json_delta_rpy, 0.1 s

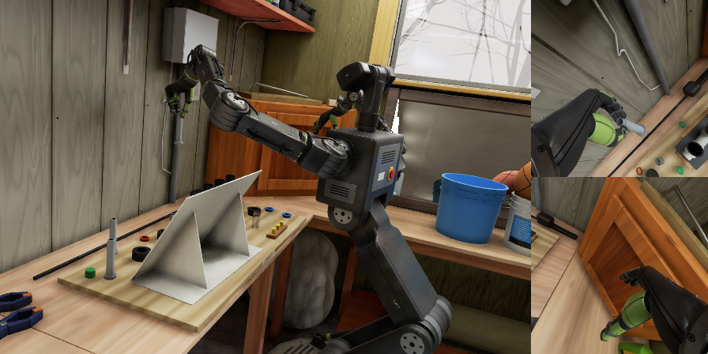R 385 -430 346, 0 0 -100, 100 0 0, 96, tips 15 -12 123, 21 106 124, 4 106 125, -13 107 122, -28 104 102. L 582 296 414, 0 0 -100, -100 0 0, 13, tips 14 -33 124, 24 -61 125, 6 -61 125, -10 -42 57, -22 -41 52. Base. Camera -504 1321 584, 55 -80 -24, -80 -58 12

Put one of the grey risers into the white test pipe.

{"right": {"position": {"x": 0.0, "y": 0.3, "z": 0.0}}, "left": {"position": {"x": 0.1, "y": 0.4, "z": -0.1}, "grip": 0.00}, "base": {"forward": 4.2, "left": -6.0, "turn_left": -0.9}}
